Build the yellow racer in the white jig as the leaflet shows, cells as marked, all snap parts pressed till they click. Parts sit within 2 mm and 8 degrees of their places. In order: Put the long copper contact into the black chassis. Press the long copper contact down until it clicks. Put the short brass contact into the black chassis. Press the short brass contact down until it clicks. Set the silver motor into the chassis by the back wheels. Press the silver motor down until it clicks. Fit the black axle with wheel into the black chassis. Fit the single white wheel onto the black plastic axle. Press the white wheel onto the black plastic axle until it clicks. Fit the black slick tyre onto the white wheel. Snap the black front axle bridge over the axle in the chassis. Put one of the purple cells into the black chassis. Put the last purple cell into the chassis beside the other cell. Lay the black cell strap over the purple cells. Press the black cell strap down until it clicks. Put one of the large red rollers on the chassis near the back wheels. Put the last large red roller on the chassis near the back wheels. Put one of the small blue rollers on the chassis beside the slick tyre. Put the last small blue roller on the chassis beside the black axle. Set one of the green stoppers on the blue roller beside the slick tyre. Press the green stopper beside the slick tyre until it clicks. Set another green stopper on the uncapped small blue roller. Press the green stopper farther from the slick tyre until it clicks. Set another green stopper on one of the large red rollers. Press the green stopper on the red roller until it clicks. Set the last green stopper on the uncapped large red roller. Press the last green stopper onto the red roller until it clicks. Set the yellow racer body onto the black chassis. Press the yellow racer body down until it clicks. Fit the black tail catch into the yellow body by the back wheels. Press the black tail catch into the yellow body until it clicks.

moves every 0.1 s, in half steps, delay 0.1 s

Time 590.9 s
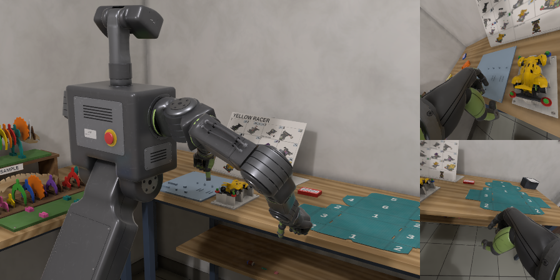C513 R556652596482585549580484558017t515524624i515570625m507544574r490540566l479539560e527573499 L494640694496599515503515401025t517481606i516425608m507456574r490459566l479461559e432572695

L497536572521540523500
L496538570521540523500e488512504
L496538565520538521500e478526505
L494538548515528515500e480536501
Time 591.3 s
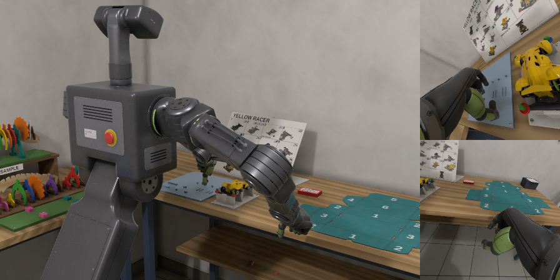C513 R557652596482585549580484558017t515524624i515570625m507544574r490540566l479539560e527573499 L494648711485593533469528409025t517481606i516425608m507456574r490459566l479461559e430572696

L495538530509518509500e487534498
L498524513e494524497
hold
hold
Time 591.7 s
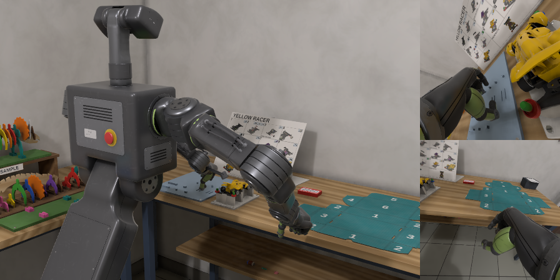C513 R556652596482585549580484558017t515524624i515570625m507544574r490540566l479539560e527573499 L493656719483589542453531417025t517481606i516425608m507456574r490459566l479461560e427578696

L497500499500500500500
hold
L497498499
hold
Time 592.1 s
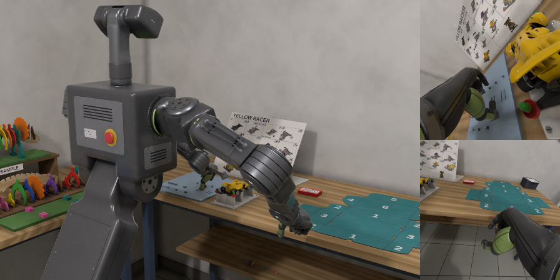C513 R557652596482585549580484558017t515524624i515570625m507544574r490540566l479539560e527573499 L493656718484589543453531417025t517481606i516425608m507456574r490459566l479461560e427578696

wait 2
Lt500502504i499497505
Lt502509513i498487514
Lt501520517i498476516
Lt499527512i500474509
Lt500521505i501484502
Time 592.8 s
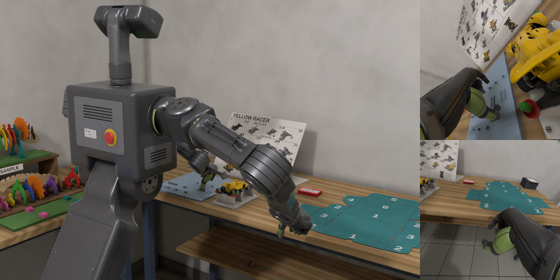C513 R557652596482585549580484558017t515524624i515570625m507544574r490540566l479539560e527573499 L493655719484589543453531417049t518495622i514406624m507456574r490459566l479461560e427578696

Lt498512500i501493499
Lt498505499
hold
hold
L498488496501496497500t500494501i500506502
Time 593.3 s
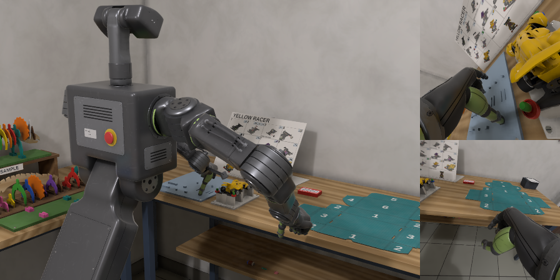C513 R557652596482585549580484558017t515524624i515570625m507544574r490540566l479539560e527573499 L493655719484589543453531417072t515512623i515394623m507456574r490459566l479461560e427578696

L498476492500492496500t500483501i500518502
L498466488498490492500t500484501
L501458484499486489500t500487500i500512500
L501456477498478488500t500487500i500510500
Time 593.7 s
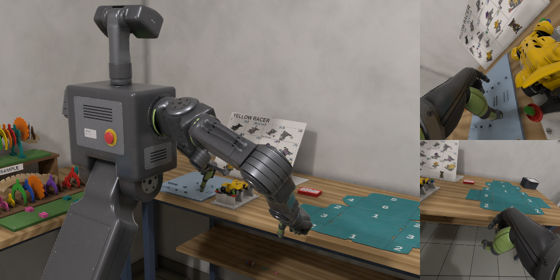C513 R557652596482585549580484558017t515524624i515570625m507544574r490540566l479539560e527573499 L494651717485590541458532415050t515498624i515410626m507456574r490459566l479461560e427577696

L504460469496474484500t500486500i500511500
L506468463496474484500t500486500i500511500
L505474461496474484500t500489500i500512500e523502488
L505478461493472483500t500491500i500512500e520506487
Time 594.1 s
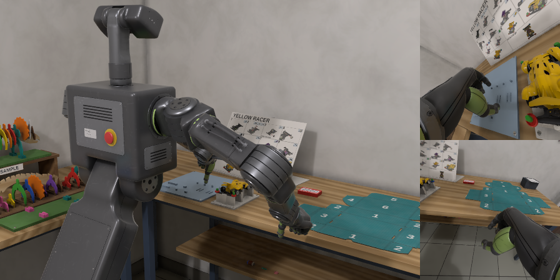C513 R556652596482585549580484558017t515524624i515570625m507544574r490540566l479539560e527573499 L495643710488592537478534408029t515483624i515422626m507456574r490459566l479461560e429576695

R496494502 L506480463493472483500t500492500i500511500e519510485
R494484519499500494500 L506484463493474483500t500498500e521510484
R492476536501498488500 L506486463494474485500t500497500
R489480553501498484500 L505490470495478487500t500500499i500502500
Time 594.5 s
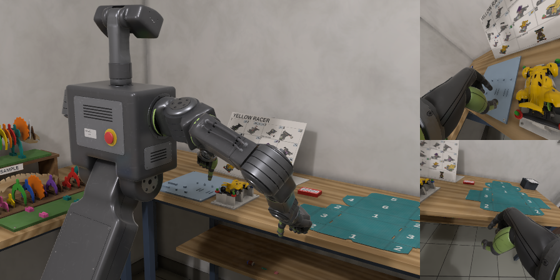C513 R556651598483586548580483558017t515524624i515570625m507544574r490540566l479539560e528573499 L497639702493595530502530405013t515474624i515435626m507456574r490459566l479461560e433578692

R489488565500498482500e532526535 L504492478496482488500t500492498i501508498m500500499r500500499l500500499
R490490566500498479500e527538538 L503494480497484490500t500497500i500501500m499500500r500500501l500501500
R489492569501500477500e509564534 L503496480497484490500t500494499i501506498m500500499r500501500l500500499
R488492576500498475500e489592535 L505496479496484488500t501490497i502510496m500500497r500500497l500500498
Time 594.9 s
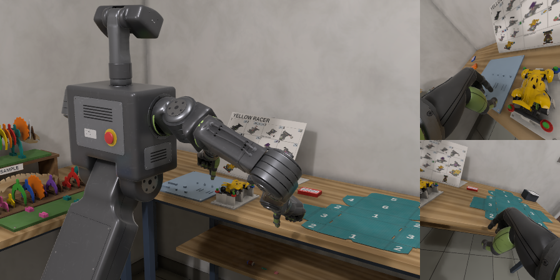C513 R555648611494587548576473559017t515524624i515570625m507544574r490540566l479539560e533578506 L498637696498596526519526405006t515469623i516440625m506456574r490459565l479461559e436580690

R486490582500498475500e478606543 L507496478496482488500t500501501i500497501m500500501r500500501l500500501
R483490592501498472500e475612560 L508498477495478487500i499493502r500500501l500500501
R482492607501496468500e477610585 L510504477494476485500m500500502e518512482
R482490616499496464500 L513504477493474483500e519506481
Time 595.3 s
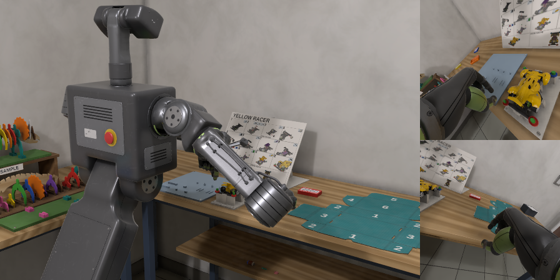C513 R553647629510587548569459560017t515524624i515570625m507544574r490540566l479539560e530601516 L501637691503597523535520409004t515467624i516440625m506456574r490460566l478461559e439583686

R482488620499496464500 L512504476493474483500e519504481
R481490618501496463500 L512508476495474482500e518506482
R482490616501496463500 L513508477495474482500
R483492613501498463500 L515512481493474483500
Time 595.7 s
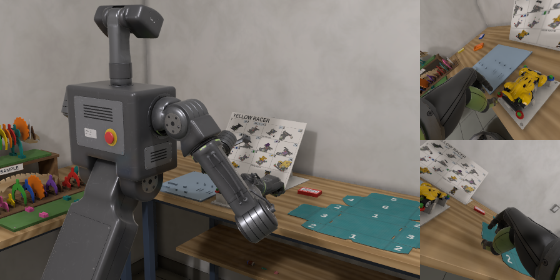C513 R550646656532582548553443562017t515524624i515570625m507544574r490540566l479539560e525620540 L504639686512597520554510417008t515470625i516437625m506456574r490460566l478461559e443585683

R483494613502498465500 L518518486493474483500
R484504590501498472500e472520589 L517524498496482488500
R490518557500498482500 L514522509499492494500
R496518527500498491500 L510518511
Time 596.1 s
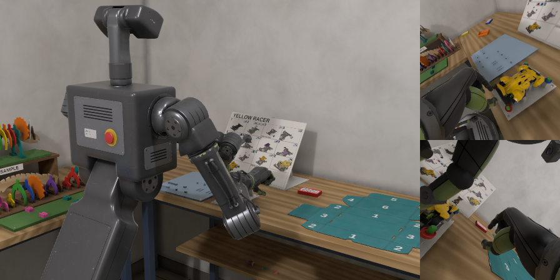C513 R548645680550572548537432563017t515524624i515570625m507544574r490540566l479539560e518628563 L509643684519596518569500428009t515470625i516437625m506456574r490460566l478461559e446589678

L506512508
R499498498502500499500 L501506506
hold
hold
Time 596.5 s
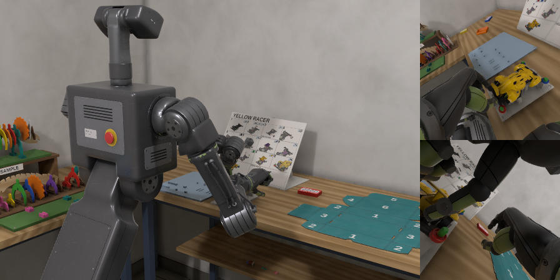C513 R548647683553569549533430563017t515524624i515570625m507544574r490540566l479539560e516628567 L511646686520596518570499428009t515470625i516437625m506456574r490460566l478461559e447590676

L497498499
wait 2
R497498499 Lt500502500i500498500
L498498501498498501500
L502500504498496501500
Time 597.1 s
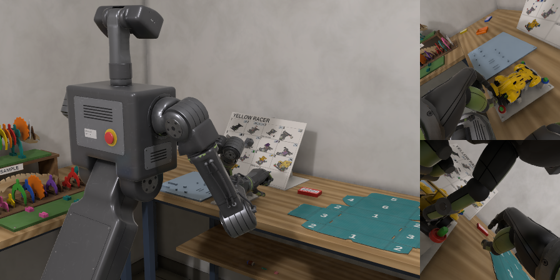C513 R548647683553569549533430563017t515524624i515570625m507544574r490540566l479539560e516629567 L511647686520596518570499428009t515470625i516437625m506456574r490460566l478461559e447590676

L503502505
L503502505
L503502505
L503502505
